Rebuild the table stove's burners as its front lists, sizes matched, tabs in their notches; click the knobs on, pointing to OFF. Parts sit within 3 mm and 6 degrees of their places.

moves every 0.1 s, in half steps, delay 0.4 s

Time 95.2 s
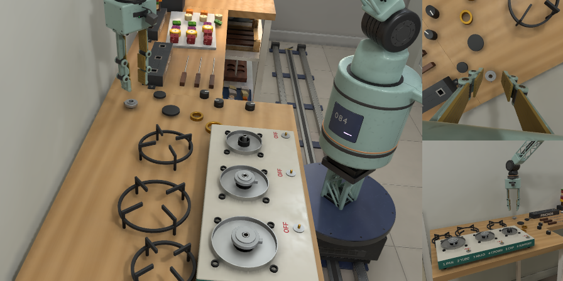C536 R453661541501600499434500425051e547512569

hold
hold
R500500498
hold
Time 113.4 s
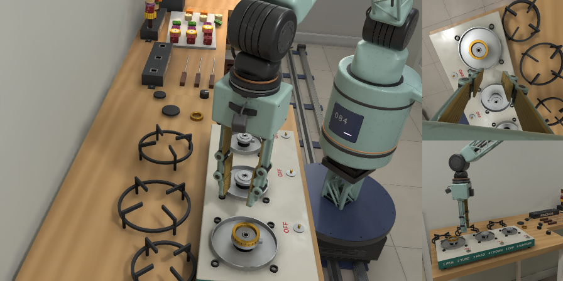C536 R525651421500600499412500547051e588514507

R472500629
R474500629
R474498629
R474500627
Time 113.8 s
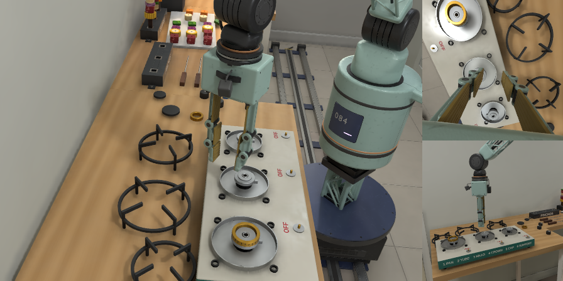C536 R520651448500600498412501547051e587503523

R472500627
R472500627
R472500629
R474506627
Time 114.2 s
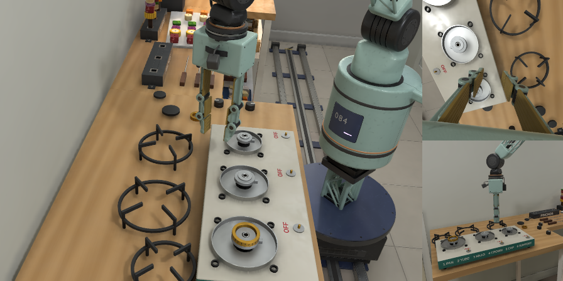C536 R514651475500600498412501547051e585495539

R474518625
R474532619
R477548599
R482560575
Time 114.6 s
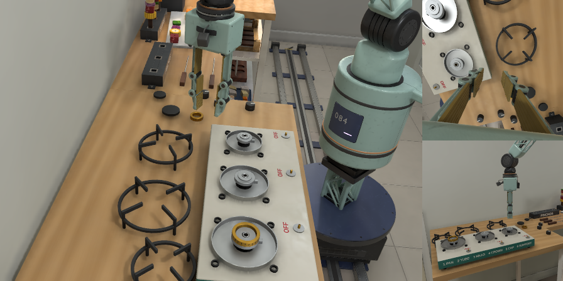C536 R509651502500600498412501547051e584490553

R490564548
R493560526
R498544510
R498530504
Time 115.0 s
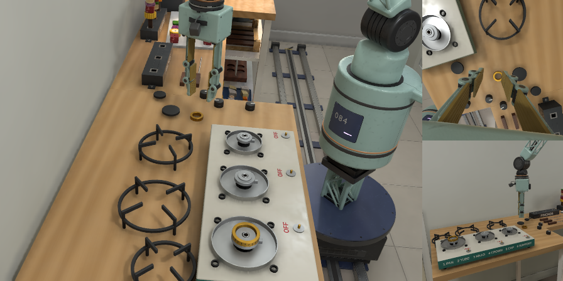C536 R504657527500600498412501547051e579490564

R498512500
hold
hold
hold
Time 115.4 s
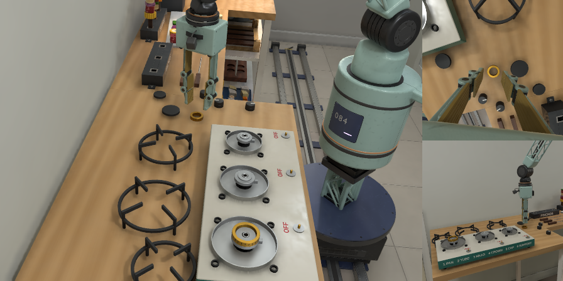C536 R502670534501600499412501547051e571494564

R500514500
R502528502
R500536502
R500532500
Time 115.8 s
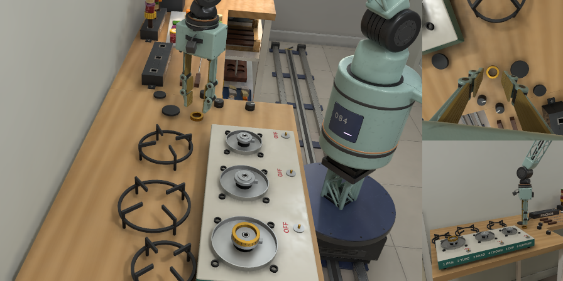C536 R502671534500600500412500547051e571495564

R500524500
R500516500
R500506500
hold
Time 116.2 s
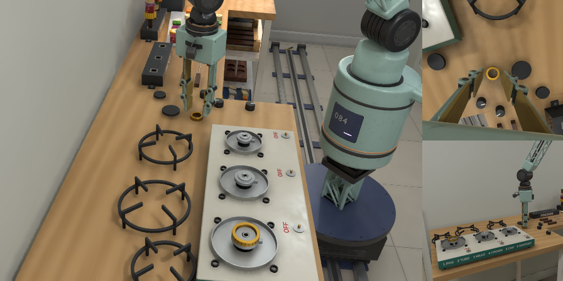C536 R502676534500600500412500547051e568497562

hold
R502500500500500500483
hold
R500500500
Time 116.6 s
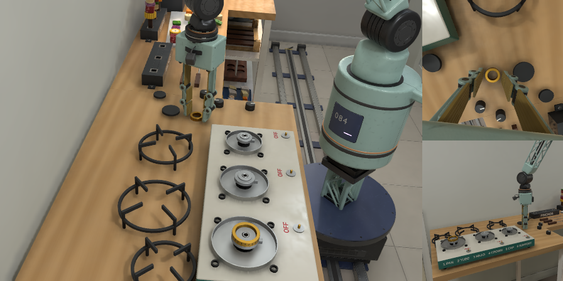C536 R502680534500600500412500547051e565499561

hold
hold
hold
R500500500500500500492
hold
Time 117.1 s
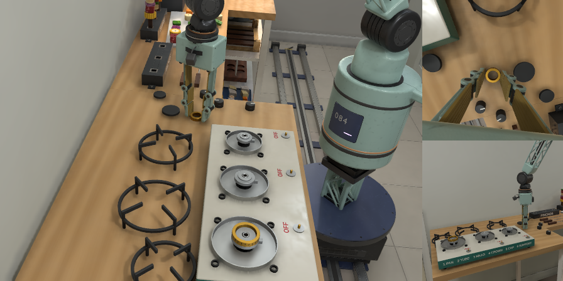C536 R502680534500600500412500547040e565499561

hold
R500482500500500500504
R502460498
R506434492
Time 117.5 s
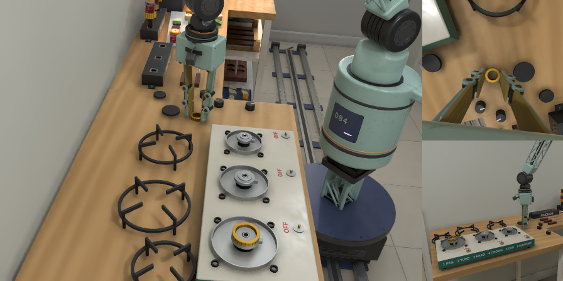C536 R502680534500600500412500547039e565499561

R511420482
R526410459
R541412432
R557434407
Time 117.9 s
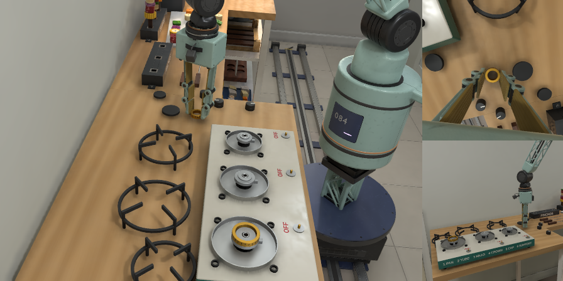C536 R502676534500600500412500547039e568497562

R567460393
R571484387
R571496387
R567506393
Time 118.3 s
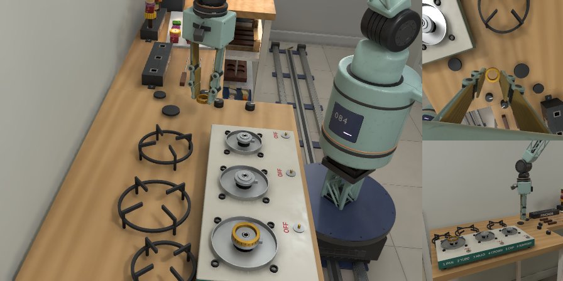C536 R507658526499600500412499547039e582489563

R561510405
R550512422
R537514440
R522520463
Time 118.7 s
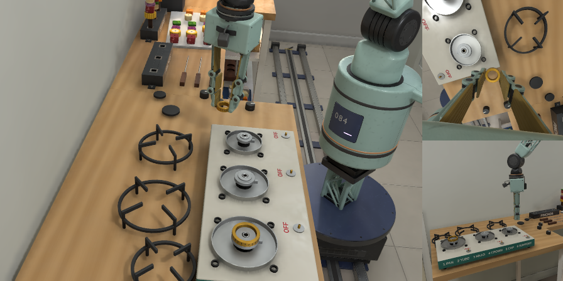C536 R522652503499600502412498547039e592486553

R511522482
hold
hold
hold
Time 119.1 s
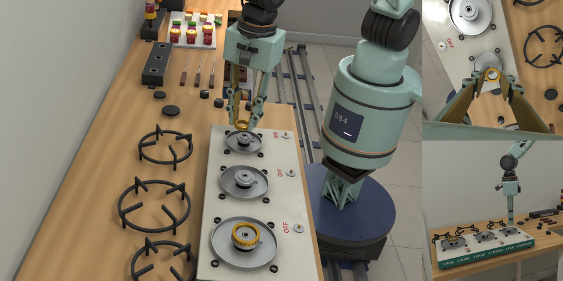C536 R533654486499600502412498547039e596488543

R500502500
hold
hold
hold
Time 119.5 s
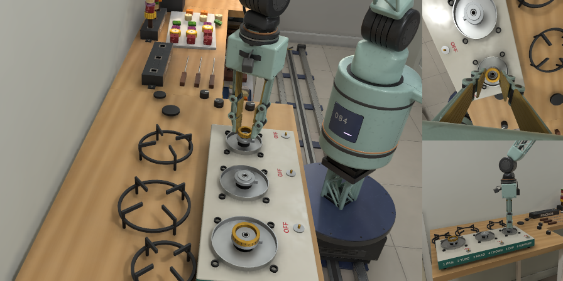C536 R534657484500600500412500547039e595489542

R500502500
R500506500
R500508500
R500508500
R500508500
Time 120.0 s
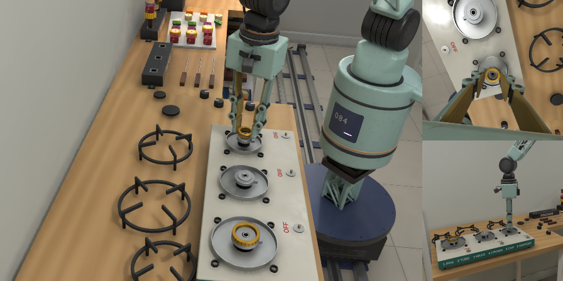C536 R534657484500600500412500547039e595489542

R500506500
hold
R500500500
hold
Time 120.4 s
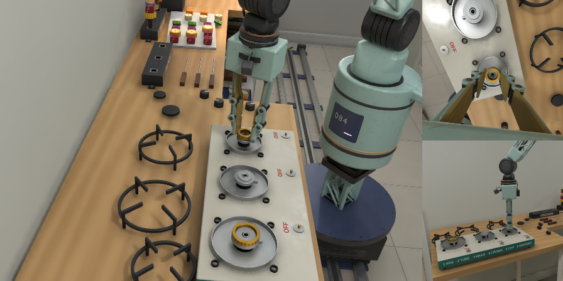C536 R534658484500600500412500547039e594490541

hold
hold
hold
hold
R500500500500500500512
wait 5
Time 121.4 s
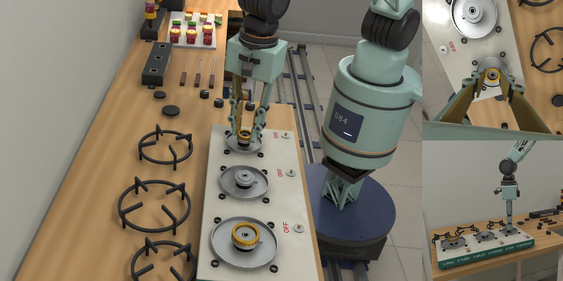C536 R534659484500600500412500547039e594490541

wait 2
R500482500
R498466504
R483462521
R464474542500498500500
R445484567500494500500
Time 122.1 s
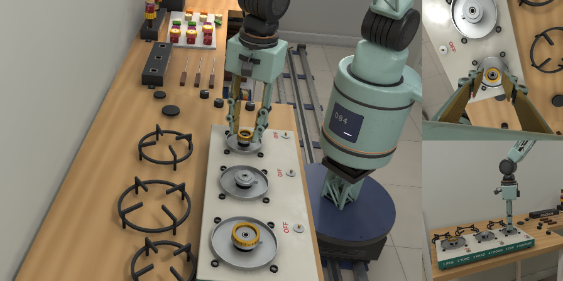C536 R534659484500600500412500547051e594490541

R432490585500492500500
R421496598500492500500
R417498602502490500500
R415498606502490502500
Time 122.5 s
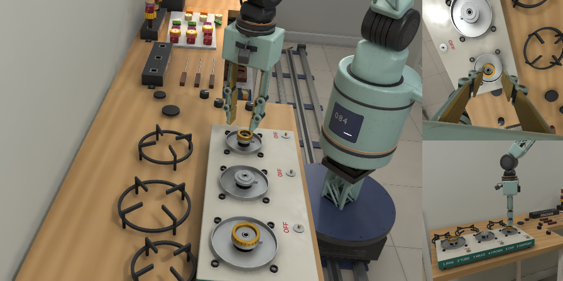C536 R530653488500600500411500546051e595488546

R415502604504490502500
R417500606504492502500
R415502604504492502500
R415502606504490504500
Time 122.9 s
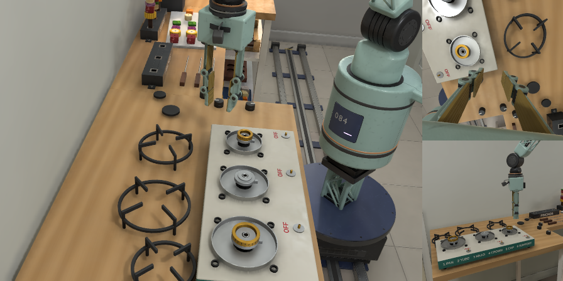C536 R515651508501600499408502540051e588487556

R415508604504490504500
R417516602504490504500
R419530598504492502500
R432548583504492502500
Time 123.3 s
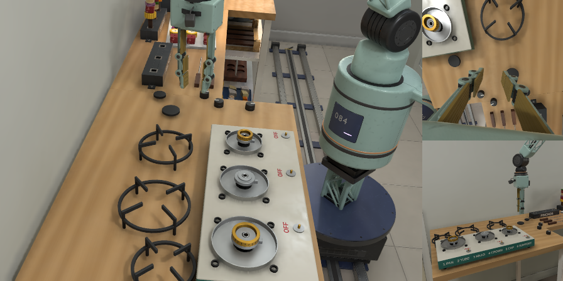C536 R497651530502600498406502534051e578490567

R445562563504492504500
R466566540
R481562523504496504500
R492546508
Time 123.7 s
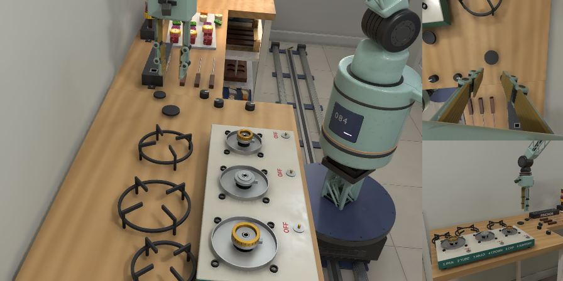C536 R480654552502600498404502527051e566495577

R498532502
R500514500
hold
hold
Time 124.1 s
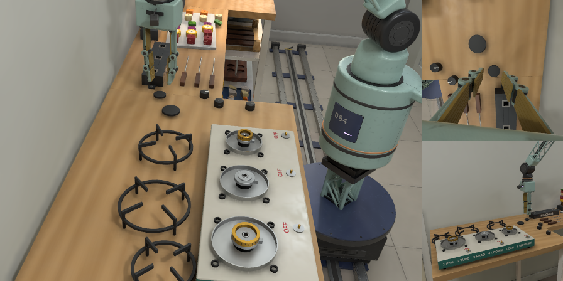C536 R471667562502600499403502523051e555502580

hold
R500514500
R500526500
R500532500
